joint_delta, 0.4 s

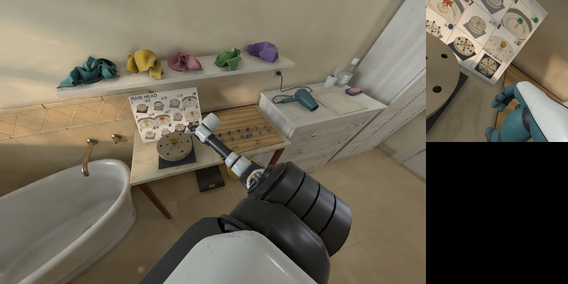R joints 12 30 88 8 -71 38, 489 -480 932, 0 0 -100, 80 -60 0, 35, tips 15 22 124, 23 72 125, 6 72 125, -10 40 66, -21 39 60. Torso joints 458. Base. Head -47 48. Camera 45 -63 1558, 46 -49 -74, -73 -68 0

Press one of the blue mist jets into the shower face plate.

R414612469608609517499t500500500i500500500m500500500r500500500l500500500 B500500500
